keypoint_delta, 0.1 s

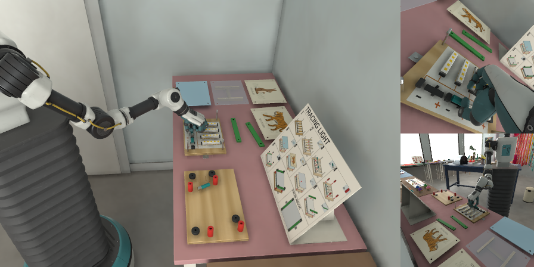R -14 876 1108, 0 100 0, 100 0 3, 10, tips 18 29 106, 18 65 108, 7 43 72, -10 41 61, -22 39 56. Base. Camera 906, 0 62 78, 100 -1 0

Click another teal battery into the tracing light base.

R499510499495501501504501501t500500500i500500500m500501502r500500502l500500501 B500500500
